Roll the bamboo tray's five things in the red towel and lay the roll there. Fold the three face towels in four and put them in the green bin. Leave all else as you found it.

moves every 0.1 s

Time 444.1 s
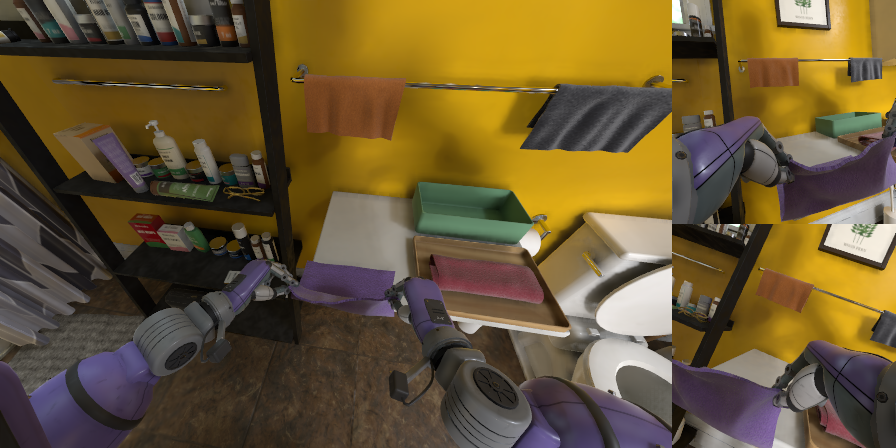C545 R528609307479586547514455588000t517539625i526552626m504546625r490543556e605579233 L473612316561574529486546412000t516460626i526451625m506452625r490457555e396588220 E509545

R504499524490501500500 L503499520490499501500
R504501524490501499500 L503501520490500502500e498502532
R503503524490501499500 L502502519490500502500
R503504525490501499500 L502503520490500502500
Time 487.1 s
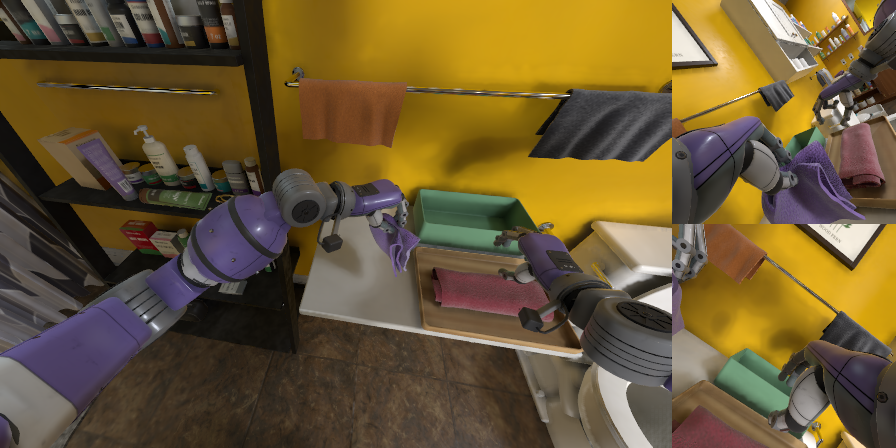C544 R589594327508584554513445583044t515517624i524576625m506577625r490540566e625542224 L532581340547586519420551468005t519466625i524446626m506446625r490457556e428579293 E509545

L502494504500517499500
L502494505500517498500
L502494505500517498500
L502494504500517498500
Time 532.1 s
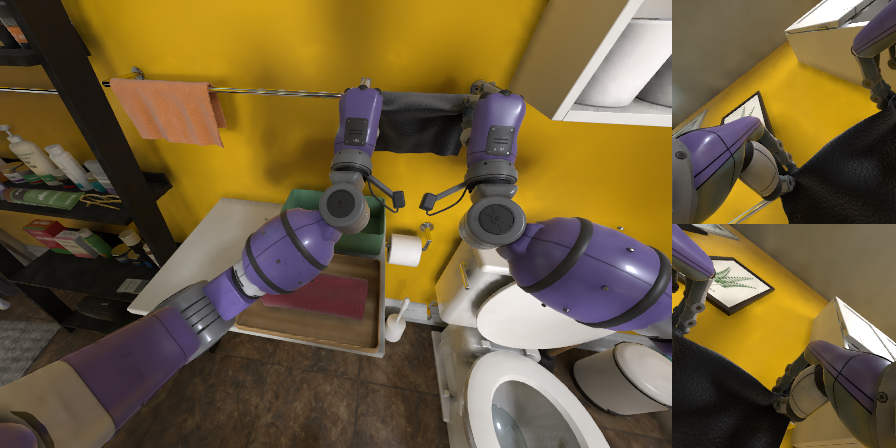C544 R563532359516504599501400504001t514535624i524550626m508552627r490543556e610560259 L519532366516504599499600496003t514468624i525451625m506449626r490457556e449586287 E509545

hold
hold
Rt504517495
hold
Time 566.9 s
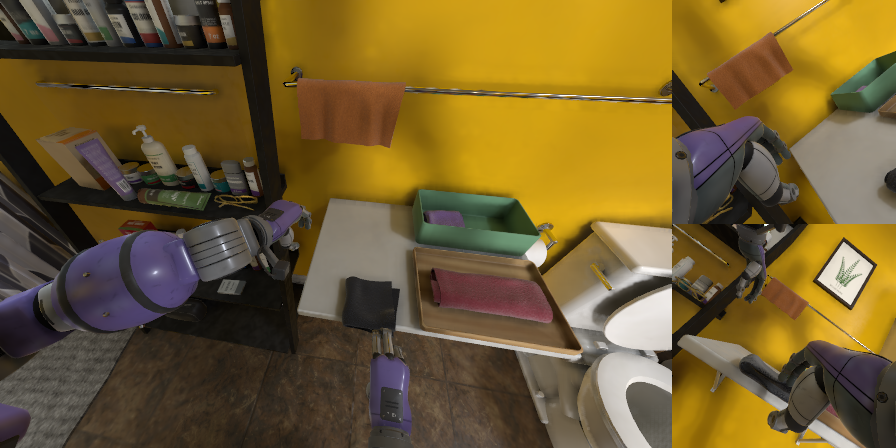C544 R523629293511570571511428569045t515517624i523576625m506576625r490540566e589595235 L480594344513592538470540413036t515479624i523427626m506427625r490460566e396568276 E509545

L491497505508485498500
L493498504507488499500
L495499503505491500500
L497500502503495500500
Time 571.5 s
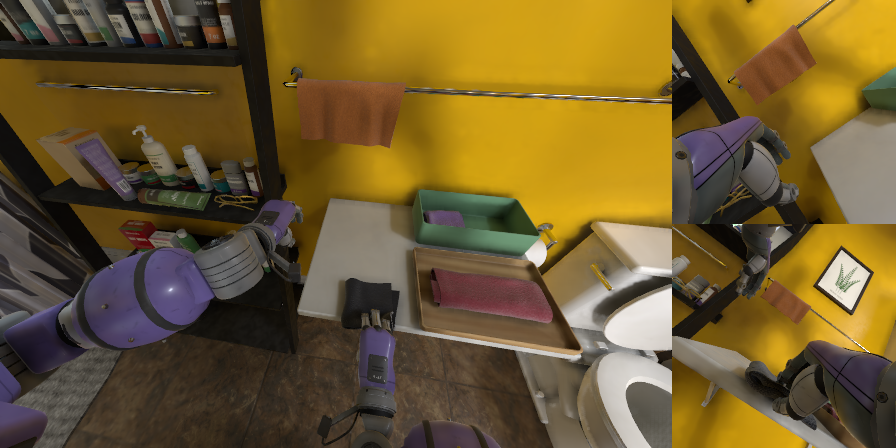C544 R520630307512564576510423563010t515534625i525558627m507560627r490540566e584597242 L477593346508588548486548414036t515479624i523427626m506427625r490460566e400575274 E509545

Rt502520493i497486495m499486494
Rr500500497
R500502500i497487495r500500497
R500502501r500500497
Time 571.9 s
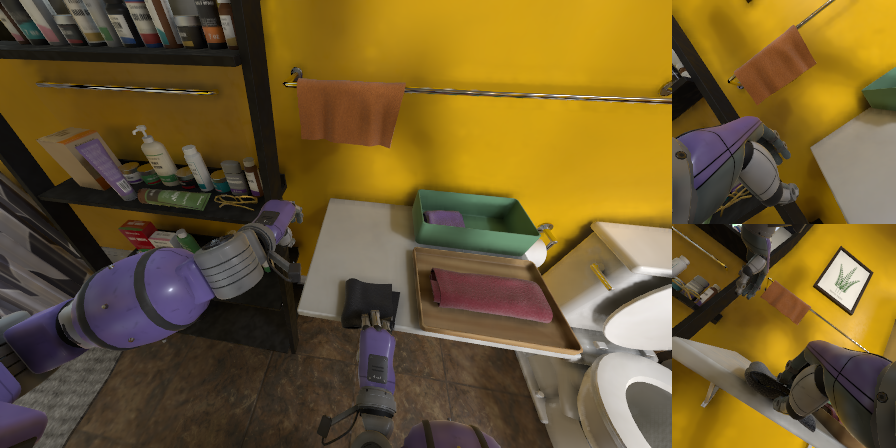C544 R520629307512564576510423563008t515535624i525557627m507558627r490541562e584597243 L477593346508588548486548414036t515479624i523427626m506427625r490460566e400575274 E509545

R500502502r500500497
R500502502r500500497
R501502503
R501502503r500501498
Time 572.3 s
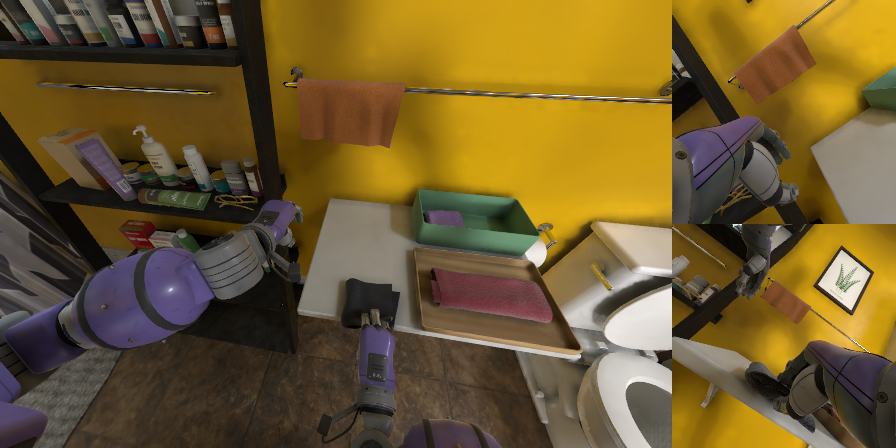C544 R520629307512564576510423563007t515535624i525557627m507558626r490541558e584596243 L477593346508588548486548414036t515479624i523427626m506427625r490460566e400575274 E509545

R501502503r500501498
hold
R501502502r500501499
hold
Rr499501499
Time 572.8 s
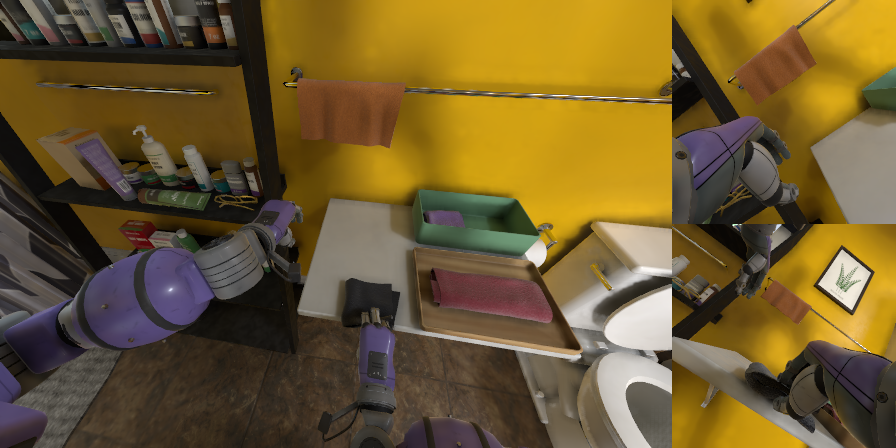C544 R520629308512564576510423563007t515535624i524557627m507558626r489543556e584596243 L477593346508588548486548414036t515479624i523427626m506427625r490460566e400575274 E509545

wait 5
R501501501t502519493i497487495
hold
R501500502i497486495
R501498502
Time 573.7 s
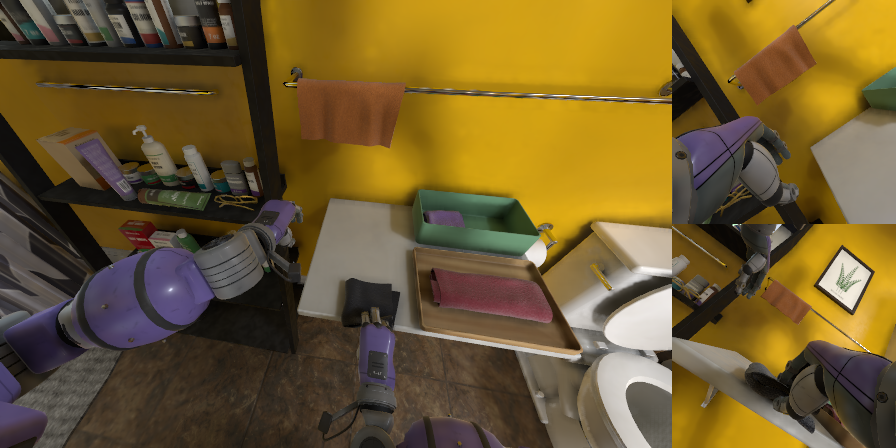C544 R520629308512564576510423563007t515535624i525557626m507558626r489543556e584596243 L477593346508588548486548414036t515479624i523427626m506427625r490460566e400575274 E509545

R501496501
R501494502
R501493503499500500500
R500491503498500500500m499488494
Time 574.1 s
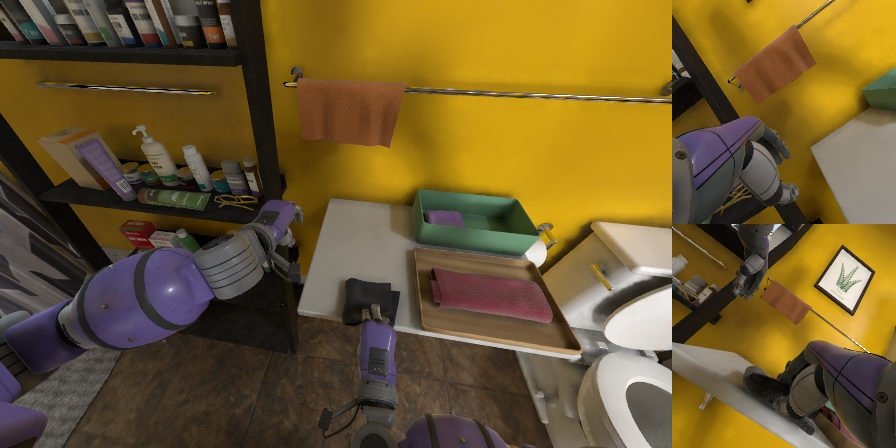C544 R520627309512564575510424564007t515536624i525556627m507558626r489543556e585596243 L477593346508588548486548414036t515479624i523427626m506427625r490460566e400575274 E509545

R501489504497500501500
R501487506497500501500
R501486508496500501500
R501486508495500500500
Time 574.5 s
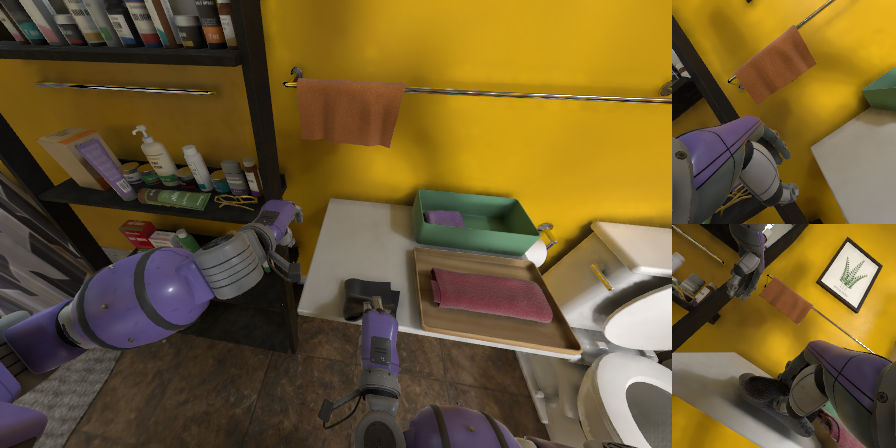C544 R521622311511569572511427568006t515536624i525556627m507557626r489543556e586594245 L477593346508588548486548414036t515479624i523427626m506427625r490460566e400575274 E509545

R501484510495500500500e504493511
R502484511495500501500
R502483512494500501500
R502482512494499501500
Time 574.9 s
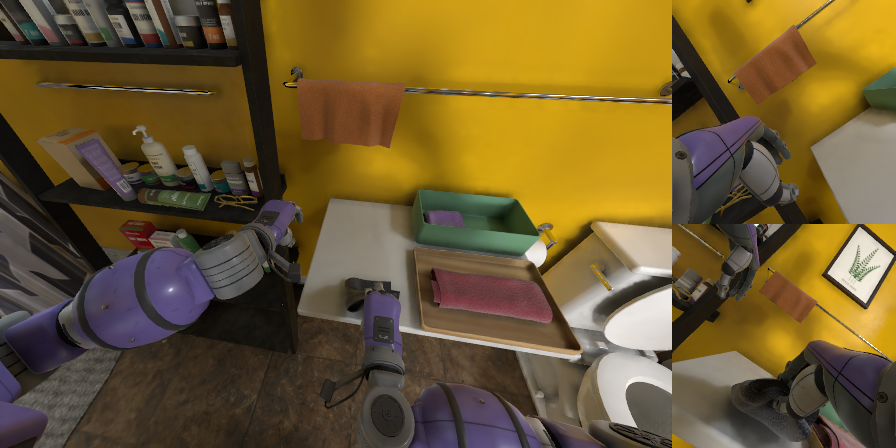C544 R521616314511574567512432573006t515535624i525556627m507557626r489543556e588592249 L477593346508588548486548414036t515479624i523427626m506427625r490460566e400575274 E509545

R502482514494498501500
R503482515494497501500
R503482516494495501500t502520493
R503481516494494501500e512483516
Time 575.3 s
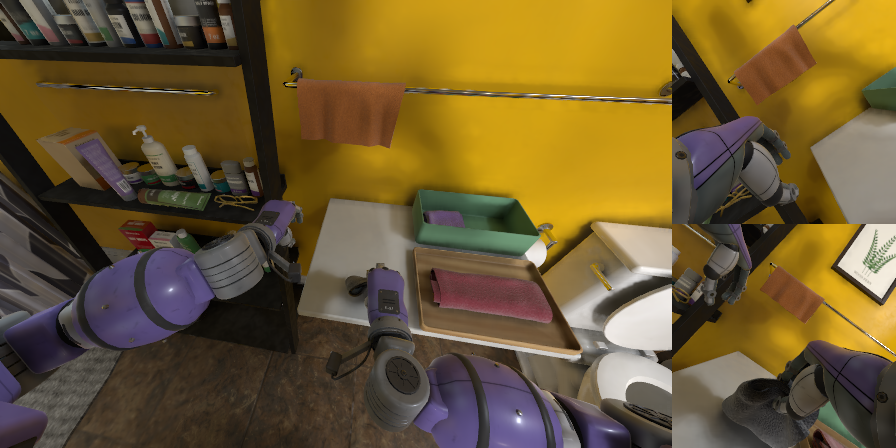C544 R522609320507579560510439579006t515535624i525556626m507557626r489543556e591587253 L477593346508588548486548414036t515479624i523427626m506427625r490460566e400575274 E509545

R503480517494492500500
R502481517495491500500
R503481517495490500500
R502482515496489500500
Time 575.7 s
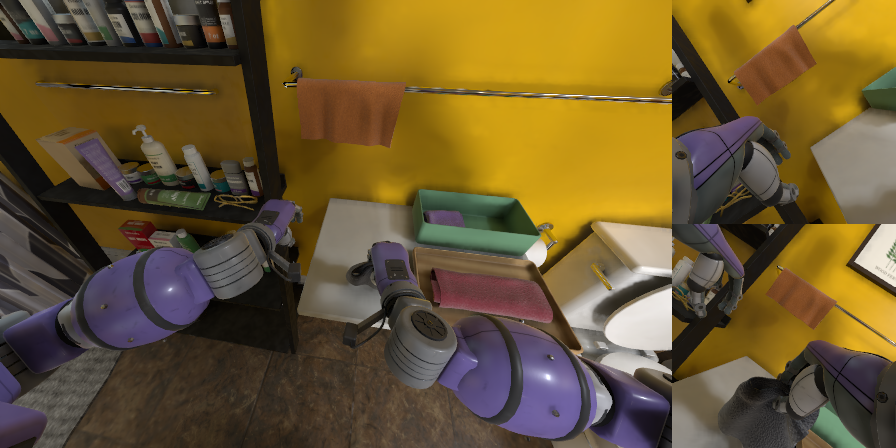C544 R523600328500585553499447585006t516535625i525556626m507556626r489543556e597579259 L477592346508588548486548414036t515479624i523427626m506427625r490460566e400575274 E509545

R502483513497488500500
R502484512498486500500
R502486511499485500500
R502487510499484500500
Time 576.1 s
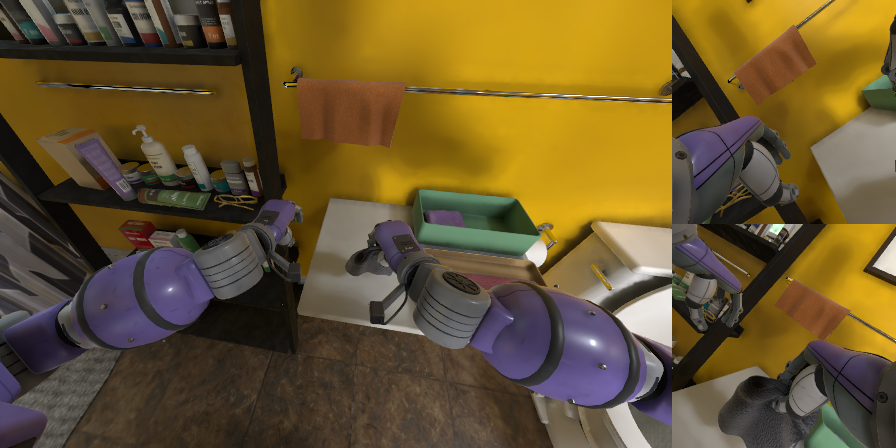C544 R524593333490586549482450585006t517535625i525556626m507556626r489543556e604569260 L477593346508588548486548414036t515479624i523427626m506427625r490460566e400575274 E509545

R502488509500483500500e518473498
R502488509500483500500e517472498
R502488508500483500500e514473498
R502487508500483501500
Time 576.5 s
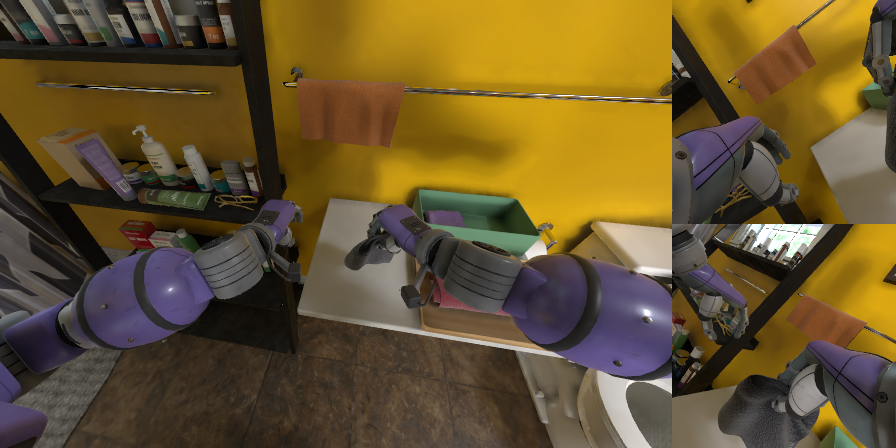C544 R524588337479587545462450578006t517535625i525556626m507556626r489543556e610558260 L477593346508588548486548414036t515479624i523427626m506427625r490460566e400575274 E509545

R502488509500483501500
R501489509500483500500
R501489508500483500500
R501490507500483501500
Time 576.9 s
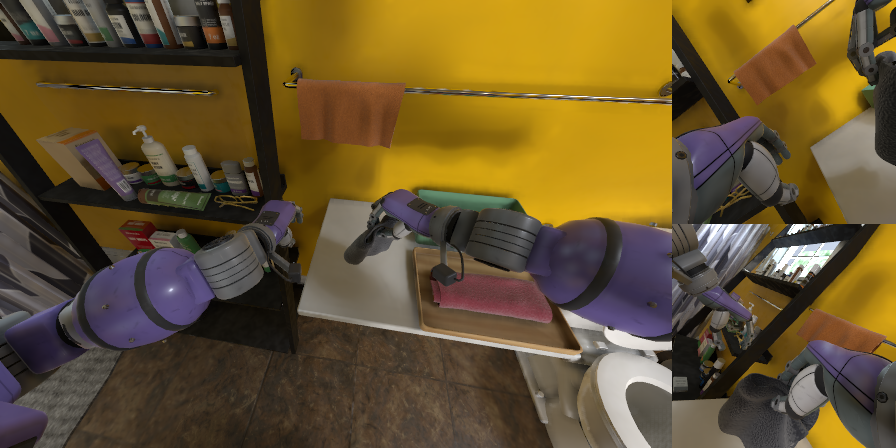C544 R524584340468587539444450566006t518535625i525556626m507555626r489543556e613547262 L477593346508588548486548414036t515479624i523427626m506427625r490460566e400575274 E509545

R500492505500485501500
R498493504500487501500
R498495504500487501500
R501494505501487501500e475429524
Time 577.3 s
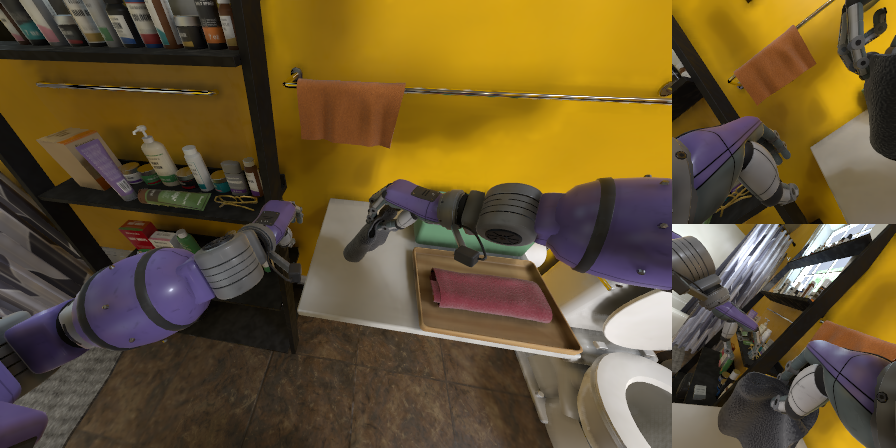C544 R523581341459586532433448553006t519535625i525556627m507555626r489543556e611526269 L477593346508588548486548414036t515479624i523427626m506427625r490460566e400575274 E509545

R504493507501486501500e471441521
R502495504500485501500e472464519
R501495504500484500500e476480517
R500495504500483500500e480492516
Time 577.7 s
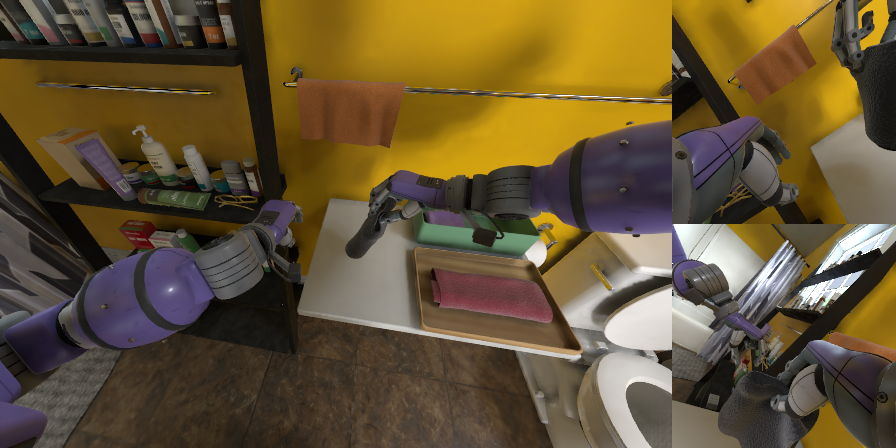C544 R524578344452584524424446537006t519535625i525556627m507555625r489543556e600508276 L477593346508588548486548414036t515479624i523427626m506427625r490460566e400575274 E509545

R499495504499483501500e484498513
R499496503499486501500e490505510
R500497502500489501500e493508509
R500497502500492501500
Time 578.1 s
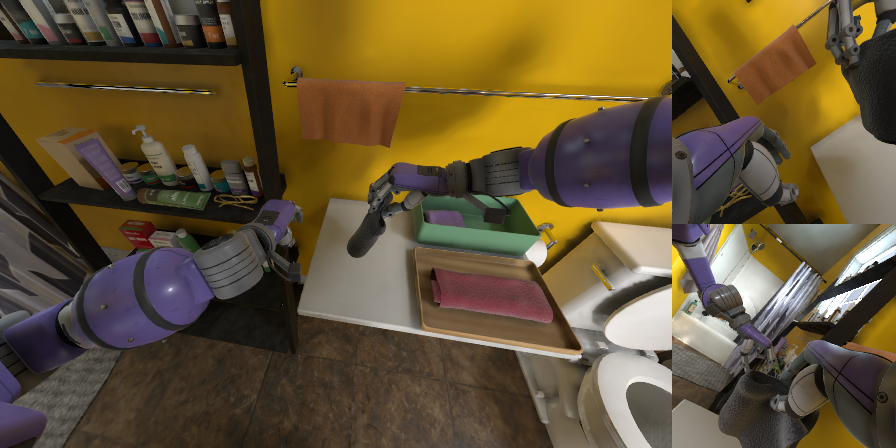C544 R524576344448584514419446522006t520535625i525556627m507555625r489543556e595509281 L477593346508588548486548414036t515479624i523427626m506427625r490460566e400575274 E509545

R500498502500494501500e498506503
hold
hold
hold
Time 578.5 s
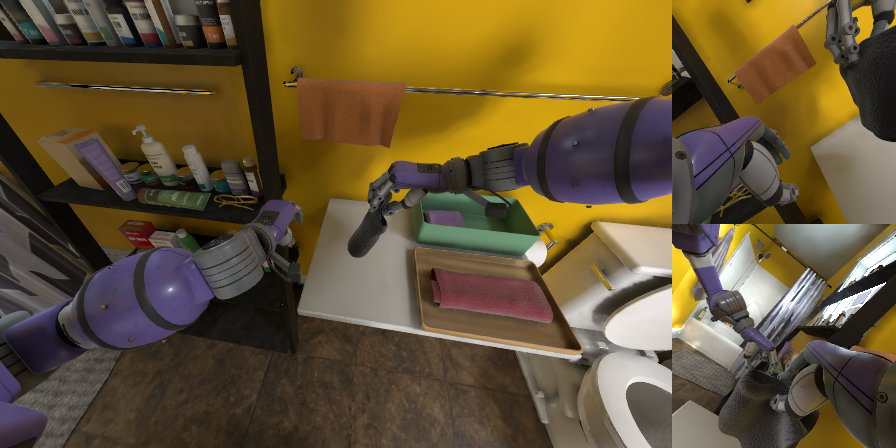C544 R524575345446584510418445516006t520535625i525556627m507555625r489543556e594511282 L477593346508588548486548414036t515479624i523427626m506427625r490460566e400575274 E509545

hold
hold
hold
R499500501
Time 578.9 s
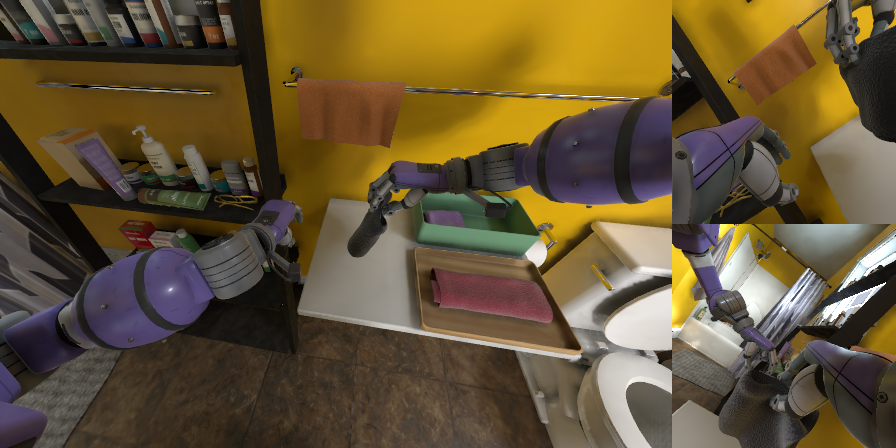C544 R524575345446584510418445516006t520535625i525556627m507555625r489543556e594511282 L477593346508588548486548414036t515479624i523427626m506427625r490460566e400575274 E509545

hold
hold
hold
hold
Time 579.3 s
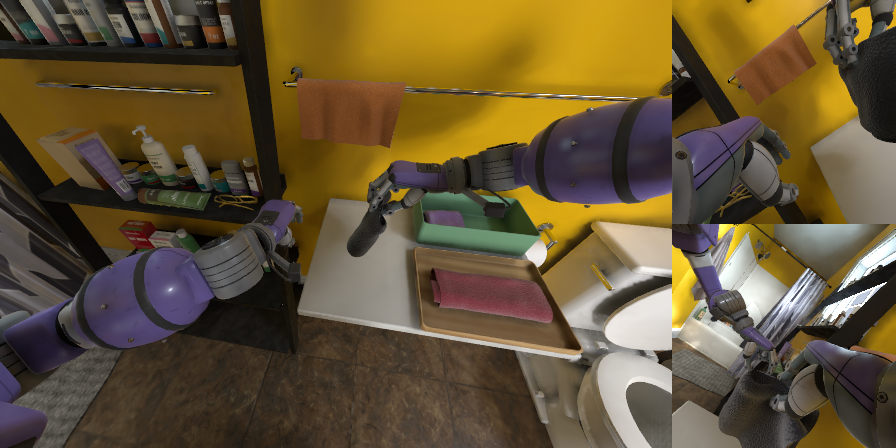C544 R523575345446584510418445516006t520535625i525556627m507555625r489543556e594511282 L477593346508588548486548414036t515479624i523427626m506427625r490460566e400575274 E509545

hold
hold
hold
hold
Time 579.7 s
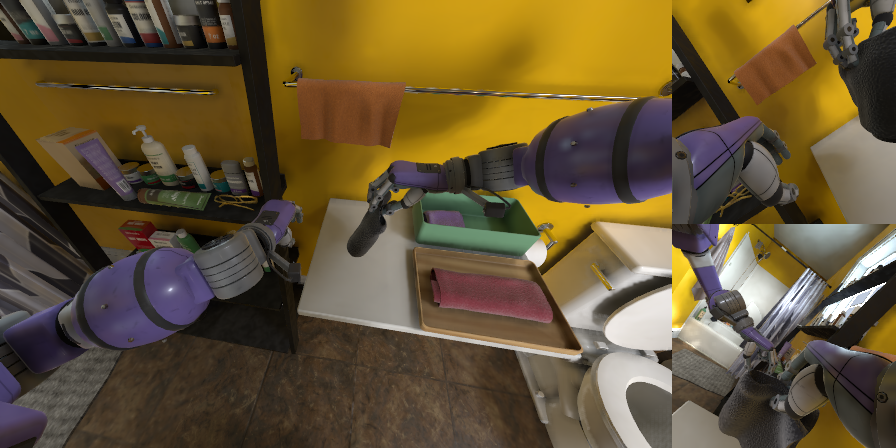C544 R523575345446584510418445516006t520535625i525556627m507555625r489543556e594511282 L477593346508588548486548414036t515479624i523427626m506427625r490460566e400575274 E509545

hold
hold
hold
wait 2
B501498500
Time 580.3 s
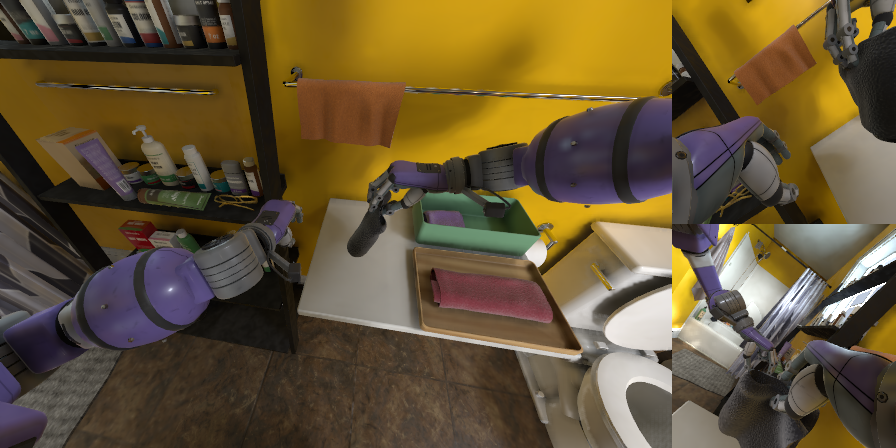C544 R523575345446584510418445516006t520535625i525556627m507555625r489543556e594511282 L477593346508588548486548414036t515479624i523427626m506427625r490460566e400575274 E509545

B504494500
B508489500
B512484500
B515479500
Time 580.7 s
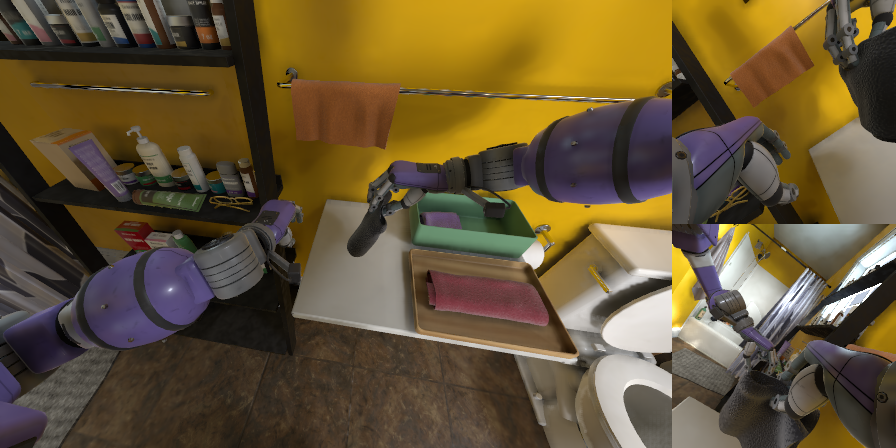C545 R521576338446584511418445516006t520535625i525556627m507555625r489543556e593512276 L475593339508587548486548414036t515479624i523427626m506427625r490460566e399576268 E509545

B518474500
B521470500
B523467500
B525465500
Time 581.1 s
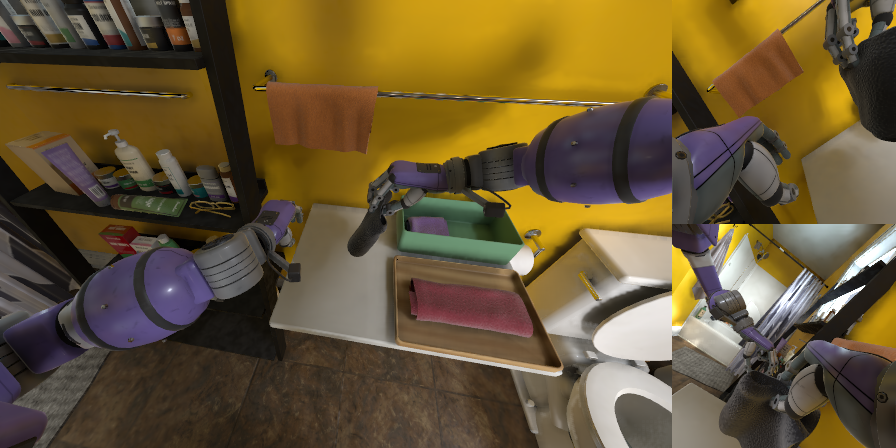C545 R524580338446584510418445515006t520535625i525556627m507555625r489543556e595516276 L477598338507588548487548413036t515479624i523427626m506427625r490460566e401580265 E509545

B526463500
B527462500
B527463500
B527462500
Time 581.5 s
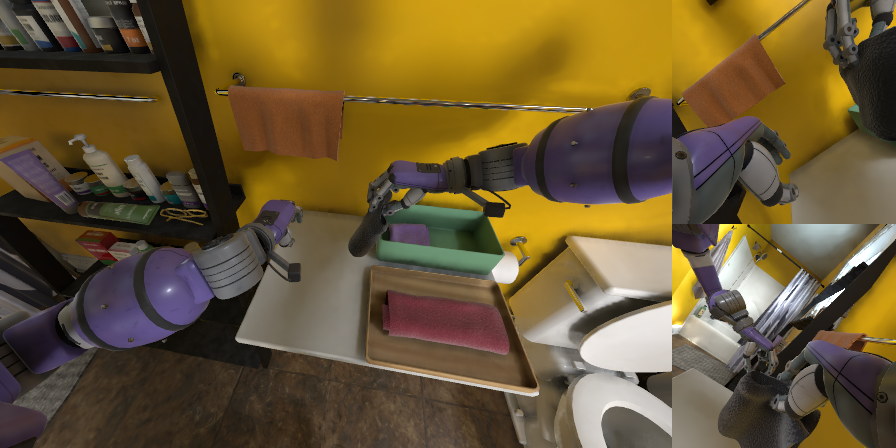C545 R521581339446584510418445516006t520535625i525556627m507555625r489543556e594516277 L475598339508588548486548414036t515479624i523427626m506427625r490460566e400580268 E509545

B526463500
B524465500
B523468500
B521471500
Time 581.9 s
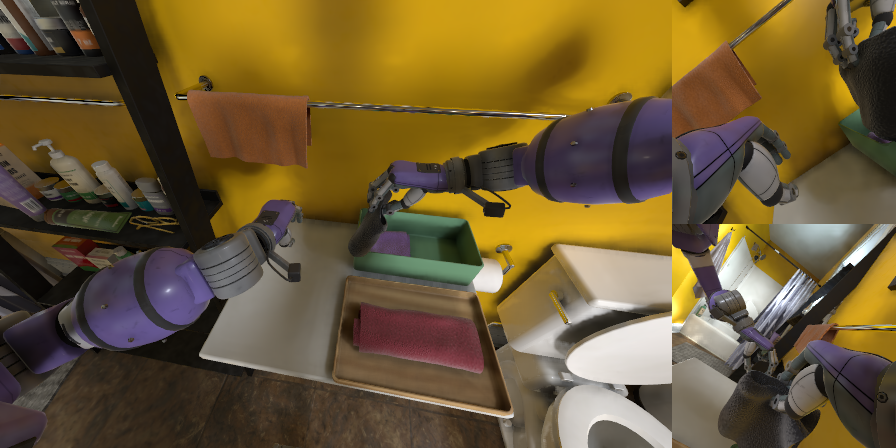C544 R522576339446584510418445515006t520535625i525556627m507555625r489543556e595512278 L475594339507588548487548413036t515479624i523427626m506427625r490460566e401576266 E509545

R500500500 B518475500
B515478500
B512483500
B508488500
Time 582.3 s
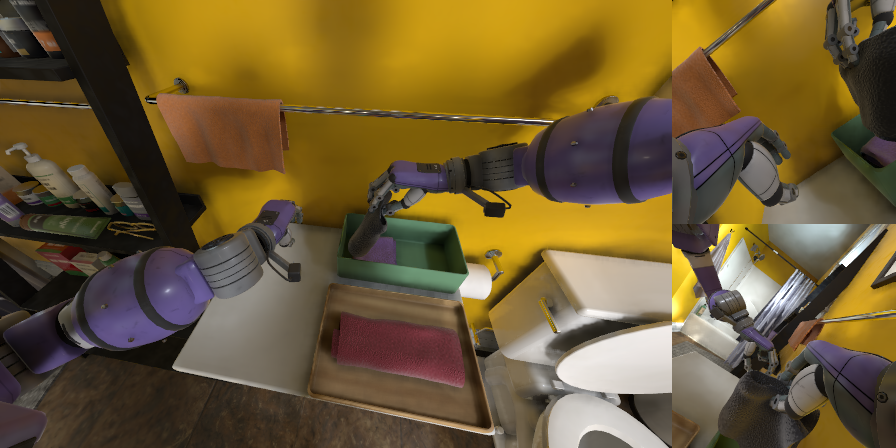C545 R521576338446584511418445517006t520535625i525556627m507555625r489543556e592511275 L475593339508588548485548414036t515479624i523427626m506427625r490460566e398575267 E509545

B505494500
hold
hold
hold
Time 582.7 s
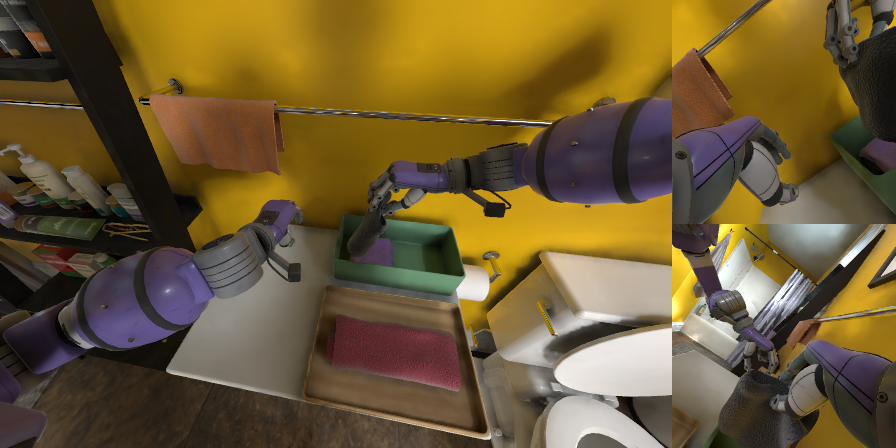C544 R523573338446584511418445517006t520535625i525556627m507555625r489543556e593509273 L477591339508588548485548414036t515479624i523427626m506427625r490460566e399573268 E509545

hold
hold
hold
hold
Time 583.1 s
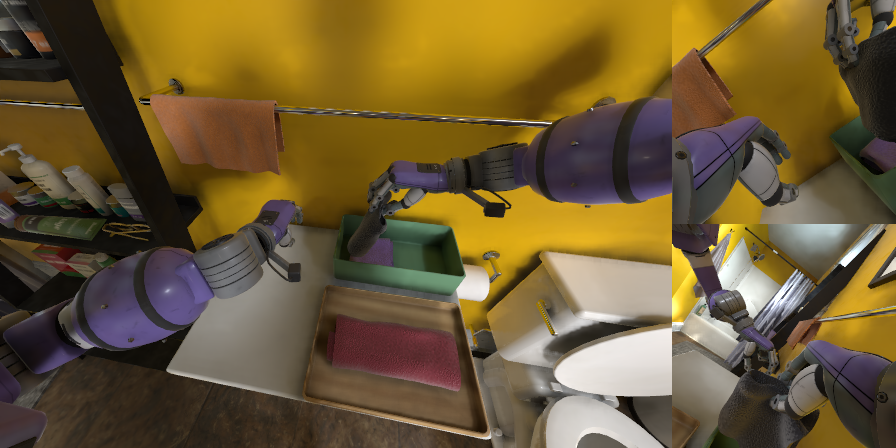C544 R524573338446584511418445517006t520535625i525556627m507555625r489543556e593509274 L477591339509588548484548414036t515479624i523427626m506427625r490460566e399573268 E509545

hold
hold
hold
hold
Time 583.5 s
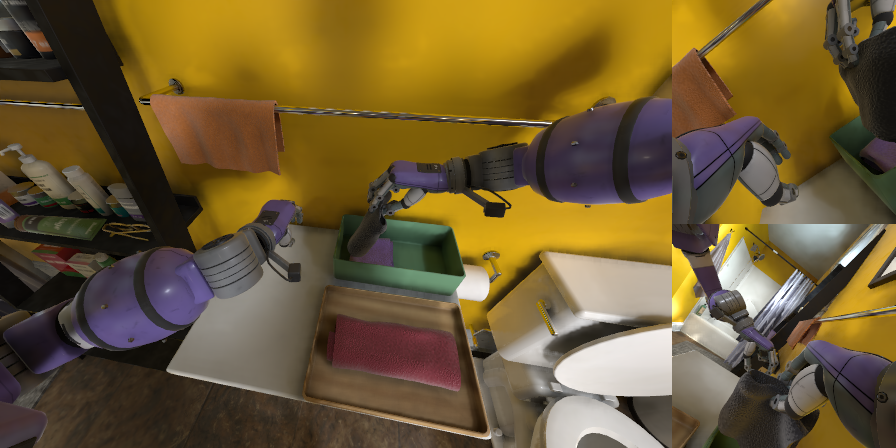C544 R524573338446584511418445517006t520535625i525556627m507555625r489543556e593509274 L477591339509588548484548414036t515479624i523427626m506427625r490460566e399573268 E509545

R500501501
R501502503e500504501
R501503506500499500500e499508503
R502505508e498511505
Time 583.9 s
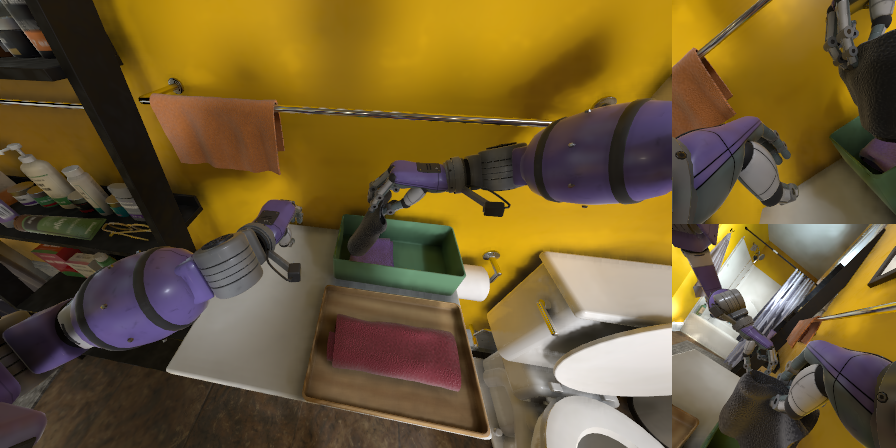C545 R519577342446584510418445516006t520535625i525556627m507555625r489543556e590513279 L473594342508588548486548414036t515479624i523427626m506427625r490460566e395576270 E509545

R502507511500498500500e497514507
R503509512e496518506
R503511512500499500500e497519505
R503511510500499499500e497518505
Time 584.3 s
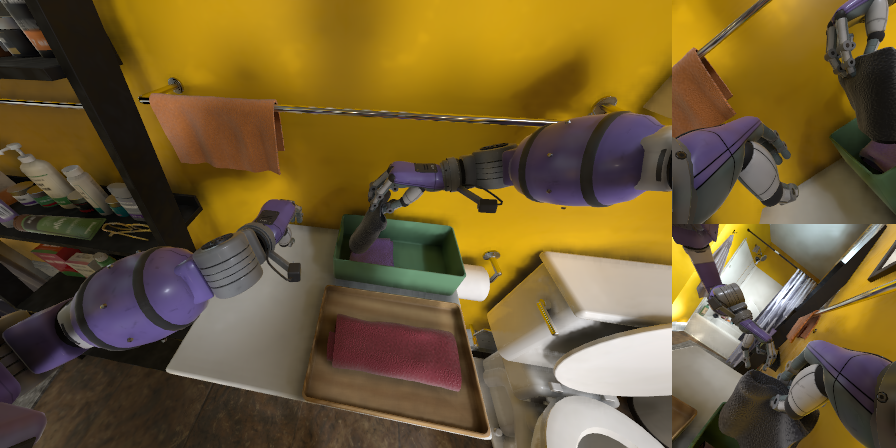C545 R521580347446584509417446515006t520535625i525556627m507555625r489543556e588520281 L473593342508588548486548414036t515479624i523427626m506427625r490460566e395576270 E509545

R503513508e496517505
R503517506500499499500e497519504
R503517504500500498500e499517502
R503520502500500498500e500519501
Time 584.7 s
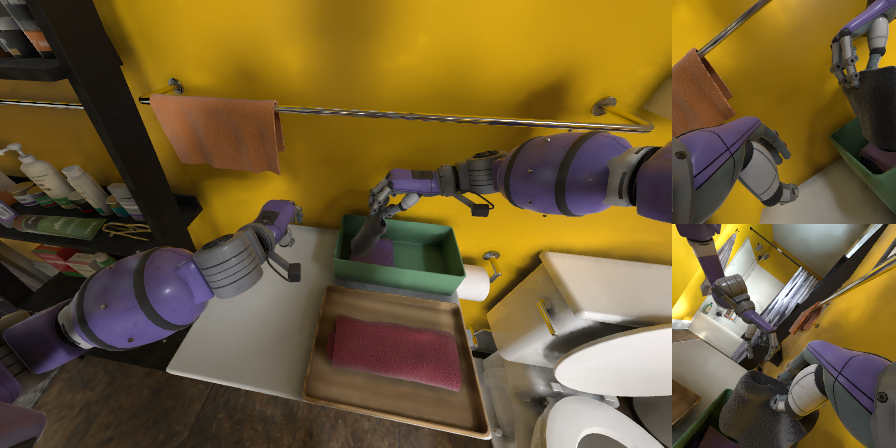C545 R522587350448585508416447514006t520535625i525556627m507555625r489543556e587528283 L473594342508588548486548414036t515479624i523427626m506427625r490460566e395576270 E509545

R503518501500500498500
R504519500500500498500
R505516501500500498500
R507515500500500498500
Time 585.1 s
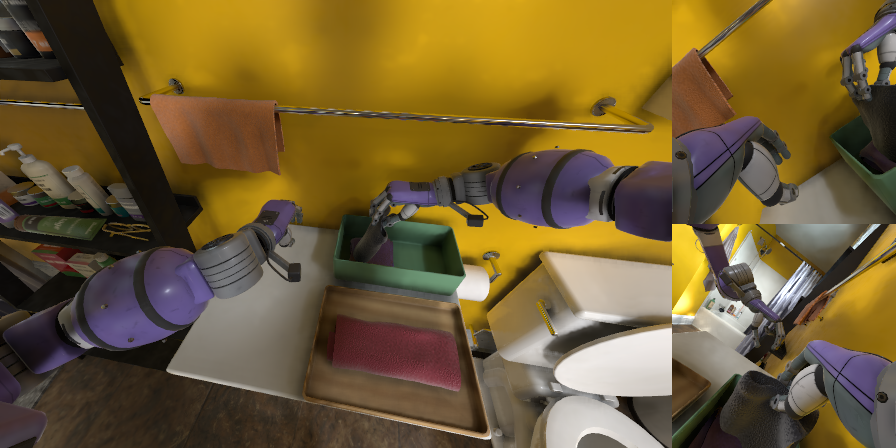C545 R524595350450586508415450514006t520535625i525556627m507555625r489543556e586533284 L473594342508588548486548414036t515479624i523427626m506427625r490460566e395576270 E509545

R509513500500500498500
R510511499500500498500
R511509498499500498500
R512508498499500497500
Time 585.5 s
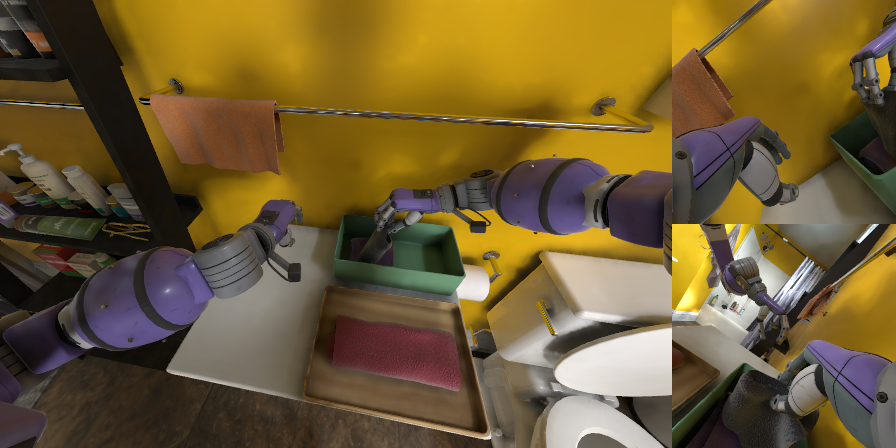C544 R532597346453588508413452515006t520535625i525556627m507554625r489543556e590532279 L477591339509588548484548414036t515479624i523427626m506427625r490460566e399573268 E509545

R513509498500500497500
R512509498500500497500
R512510498500500497500e504507497
R512510498499500497500
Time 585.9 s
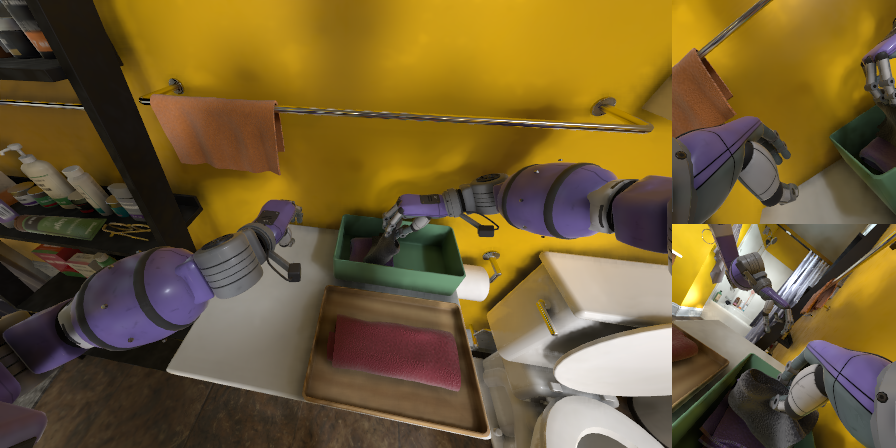C545 R533604349457590507411456514006t520535625i525556627m507554625r489543556e588537283 L473594342508588548486548414036t515479624i523427626m506427625r490460566e395576270 E509545

R512510498499500497500
R512510498499500497500
R512510498500500497500
R512510499500500497500
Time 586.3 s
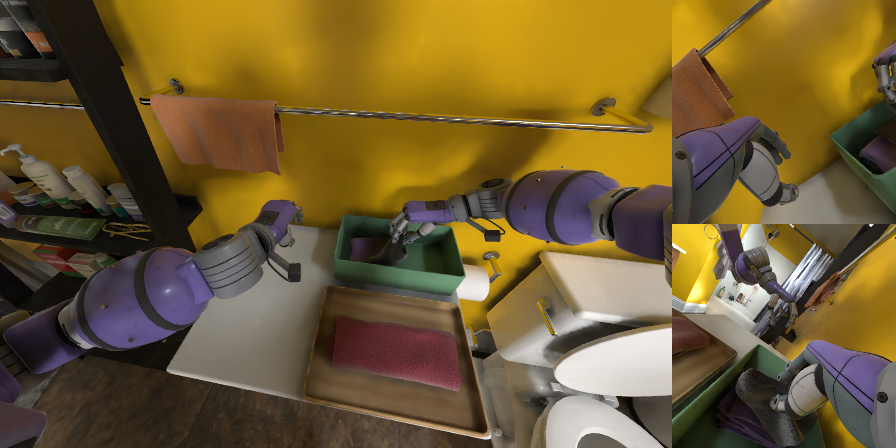C545 R538608348460591506410459515006t520534625i525556626m507554625r489543556e588539282 L473594342508588548486548414036t515479624i523427626m506427625r490460566e395576270 E509545

R512510498500500496500
R511510498499500496500
R511509499499500496500e502506497
R511510499499499496500
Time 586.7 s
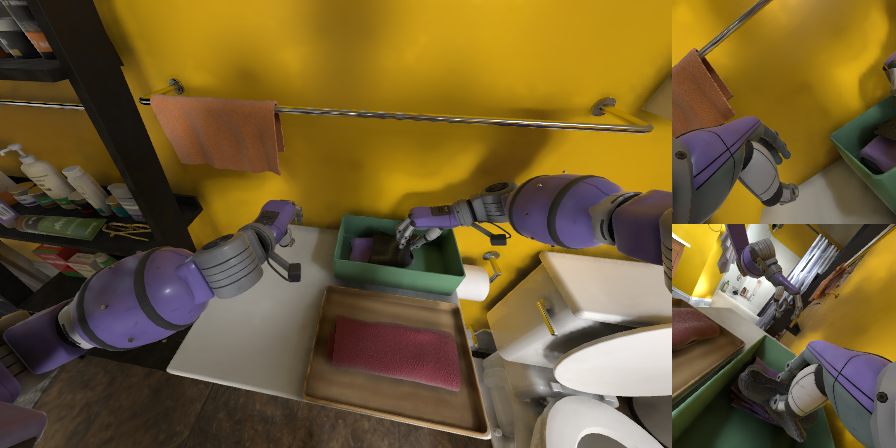C545 R543612347466594506408465515006t520534625i525556626m507554625r489543556e589541281 L473594342508588548486548414036t515479624i523427626m506427625r490460566e395576270 E509545

R511509498499500496500
R511509498500500495500
R511509498500500495500
R511509499499500495500
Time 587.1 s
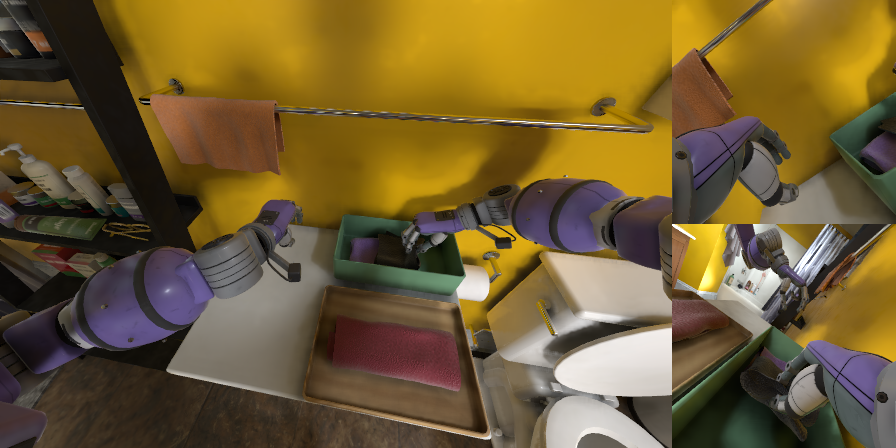C545 R549616346472596505405471515006t520534625i525556626m507554625r489543556e589541281 L473594342508588548486548414036t515479624i523427626m506427625r490460566e395576270 E509545

R511508498499500495500m499491496
R510508498499500496500
R510507499500500496500
R510507499499500495500e501504498
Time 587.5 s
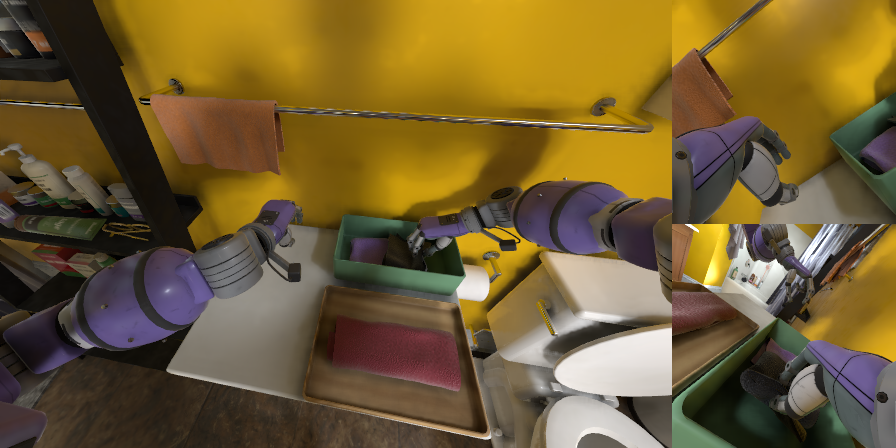C545 R553620346477597504404477516006t520534625i525555626m507554625r489543556e589542281 L473594342508588548486548414036t515479624i523427626m506427625r490460566e395576270 E509545

R510507499499500495500
R510507498499500496500t498522492
R508506498500500496500
R507505499500500496500
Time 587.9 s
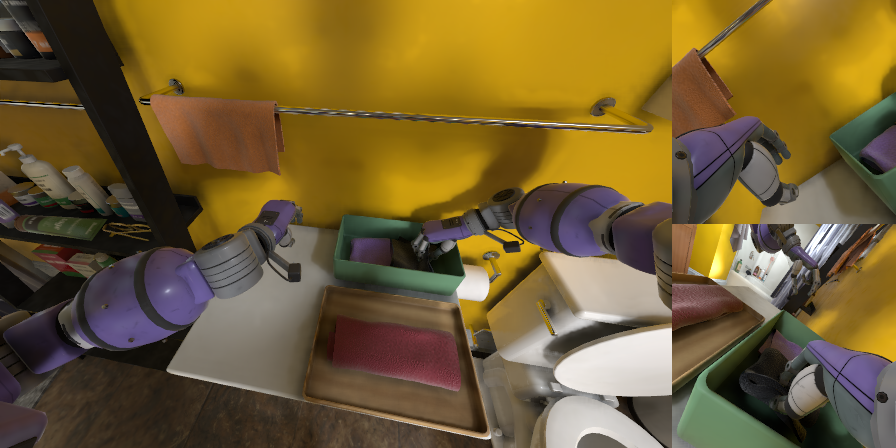C545 R557623345484599503403484516006t520534625i525555626m507553625r489543556e589543280 L473594342508588548486548414036t515479624i523427626m506427625r490460566e395576270 E509545

R505503500
R503502500
R501501499500500499500
hold
